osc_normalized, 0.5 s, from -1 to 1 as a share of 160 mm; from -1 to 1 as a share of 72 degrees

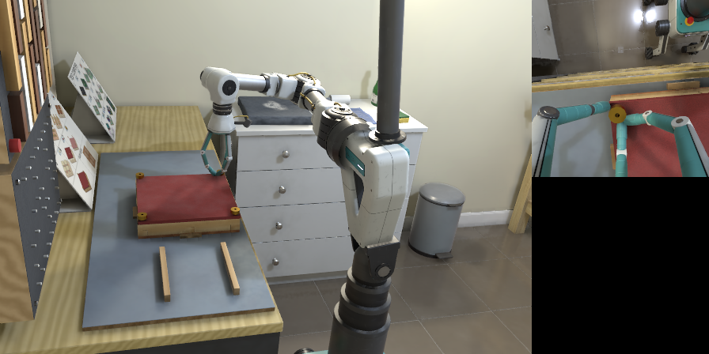R 355 -434 78, 0 0 -100, 57 82 0, 23, tips 0 -24 200, -1 13 194, -13 10 199. Base. Camera 617 1050 784, -24 -87 -43, -97 24 7

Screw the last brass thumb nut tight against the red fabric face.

[0.000, 0.000, 0.000, 0.000, 0.000, 0.000, 0.58, 0.000, 0.006, 0.000, 0.119, -0.004, 0.028, -0.030, 0.008, 0.000, 0.000, 0.000, 0.000]
